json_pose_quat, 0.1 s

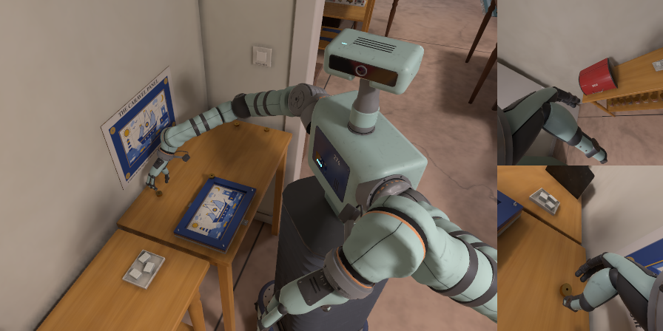R 537 -413 64, -1 1 -100, 92 39 0, 38, tips 13 14 105, 18 65 106, 3 65 106. L 378 414 575, 0 0 -100, -100 0 0, 81, tips 13 10 103, 18 -89 104, 3 -90 105. Base. Camera 511 601 1092, -23 -68 -70, -95 31 0
{"right": {"position": [0.537, -0.413, 0.064], "rotation": [0.005, -0.551, -0.835, 0.000], "gripper": 0.038, "thumb": [0.013, 0.014, 0.105], "index": [0.018, 0.065, 0.106], "middle": [0.003, 0.065, 0.106]}, "left": {"position": [0.378, 0.414, 0.575], "rotation": [0.000, -0.707, 0.707, 0.000], "gripper": 0.081, "thumb": [0.013, 0.010, 0.103], "index": [0.018, -0.089, 0.104], "middle": [0.003, -0.090, 0.105]}, "base": [0.000, 0.000, 0.000]}

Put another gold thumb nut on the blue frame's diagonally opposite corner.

{"right": {"position": [0.550, -0.413, 0.058], "rotation": [0.000, -0.571, -0.821, 0.002], "thumb": [0.012, 0.014, 0.105], "index": [0.019, 0.066, 0.106], "middle": [0.003, 0.065, 0.105]}}
